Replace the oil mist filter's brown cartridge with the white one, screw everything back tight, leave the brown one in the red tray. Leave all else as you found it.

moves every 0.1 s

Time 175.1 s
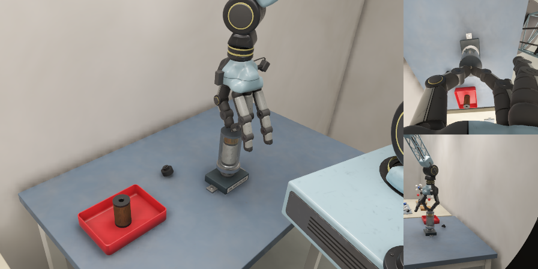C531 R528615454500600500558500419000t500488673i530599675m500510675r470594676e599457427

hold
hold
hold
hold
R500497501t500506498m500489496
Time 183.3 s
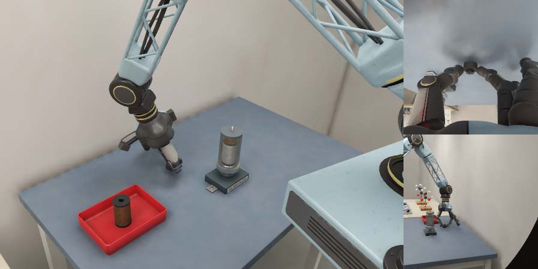C531 R488652462529594517450500586029t500472676i530610668m500524678r470610668e520492409

R500495502487500523500e541473537
R500496503488501521500e537480537
R501498503490501517500e533486537
R501500501491500515500e531491538
R500501501492500514500
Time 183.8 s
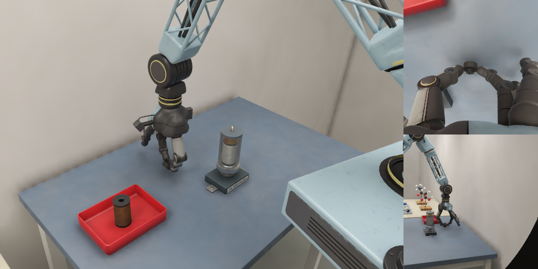C531 R488651462497600498450500586029t500472676i530610668m500524678r470610668e537483427

R501502501493500513500e530498538
R501502502493500512500
R501502501493501511500e530503539
R501501502493501511500e531505539
R500502500493500511500e532508540
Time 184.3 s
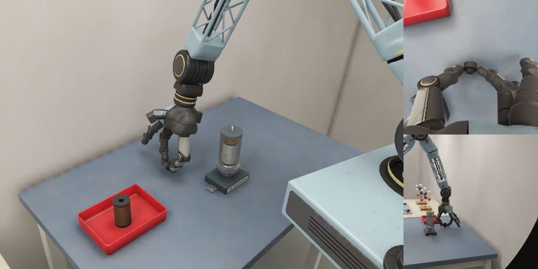C531 R488652463477597487450500587029t500472676i530610668m500524678r470610668e551483445

R501503500493500511500e535511542
R501502501494500511500e536513542
R501502501494500511500e538516542
R500504501494500511500
R500506501494500509500
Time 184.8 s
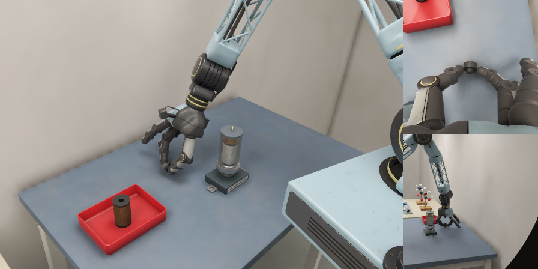C531 R487654463459588477450500586029t500472676i530610668m500524678r470610668e572492469

R501506502496500506500
R502505501
R503504501
R504504502
hold
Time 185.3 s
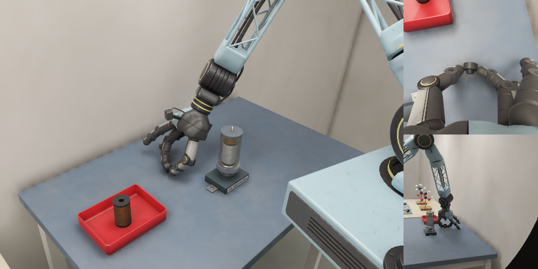C531 R488655464456586474450500586029t500472676i530610668m500524678r470610668e576495473

R502502501
hold
hold
hold
Rt500502499m500497499
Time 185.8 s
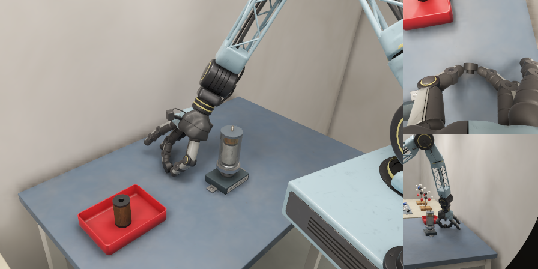C531 R489656464456586475449499586029t500472676i530610668m500524678r470610668e576496474

R500501500500500499500t500501500m500499500
R500501500500499499500t500499500m500501500
hold
Rt500499500m500501500
Rt500498500
